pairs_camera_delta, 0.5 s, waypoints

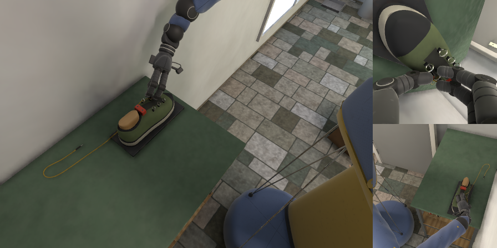R -139 -100 883, -34 94 5, 32 17 -93, 6, tips 0 -15 159, 15 13 160, -15 13 160. Base. Camera 792, 5 -54 -84

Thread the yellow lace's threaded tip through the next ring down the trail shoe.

position x=+0 y=+1 z=+0 rotation rx=+0.0 ry=+0.1 rz=+0.0 grip=-6 thumb thumb_x=+0 thumb_y=+7 thumb_z=+0 index index_x=+0 index_y=-7 index_z=+0 middle middle_x=+0 middle_y=-7 middle_z=+0 | base forward=+0 left=+0 turn_left=+0.0
